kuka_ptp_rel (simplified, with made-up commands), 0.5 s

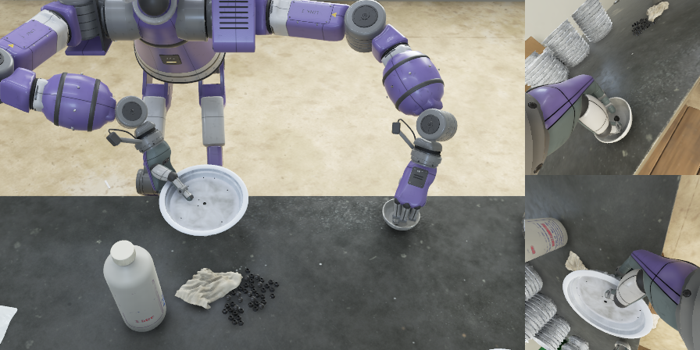R joints 138 26 -111 122 -139 48 64, 535 93 100, 62 78 -10, 6 -18 -98, 0, tips 17 41 122, 21 55 125, 6 54 123, -12 51 121. L joints -19 104 31 61 148 -50 -66, 524 566 24, 3 -1 -100, -91 41 -3, 10, tips 15 -29 124, 15 -64 125, 6 -44 74, -10 -40 66. Torso joints 257. Camera 1236 244 1003, -65 1 -76, 0 100 1

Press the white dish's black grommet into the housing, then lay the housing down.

R: PTP_REL {A1 -0.31, A2 -0.05, A3 -0.06, A4 -0.14, A5 -0.26, A6 -0.04, A7 0.03}
L: PTP_REL {A1 -11.19, A2 2.72, A3 9.39, A4 -8.37, A5 5.36, A6 -8.44, A7 -11.51}
L: GRIP(10.6)
SET_torso({t1 1.5})
